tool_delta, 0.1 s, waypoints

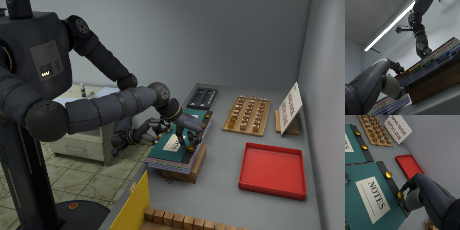R 47 540 851, -1 100 -1, 97 1 22, 9, tips 15 30 124, 16 64 126, 7 43 68, -9 40 61, -21 40 55. L -28 585 992, 94 17 -30, -16 99 4, 35, tips 15 -21 124, 23 -71 126, 7 -71 125, -11 -43 55, -22 -42 51. Base. Camera 1433, -1 45 89, 100 2 0

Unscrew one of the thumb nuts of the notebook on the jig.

R500500500499500428491t501514496i502484495m500500496r500501496l500501497 L500499500498500500485t504455480i498522493m499519493r501500499l500500500 B500500500
